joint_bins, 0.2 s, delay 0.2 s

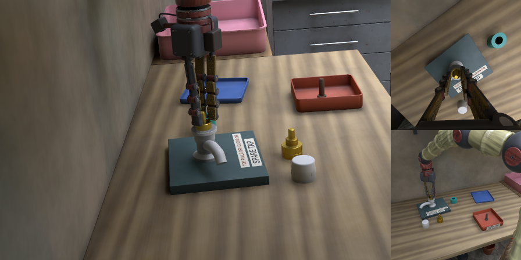R joints -35 58 14 48 0 59 -131, 692 463 115, 1 1 -100, -25 -97 -1, 25. Torso joints 312. Camera 341 1535 559, 30 -87 -39, -95 -29 -9

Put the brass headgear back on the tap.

128 127 128 128 128 129 125 60 128
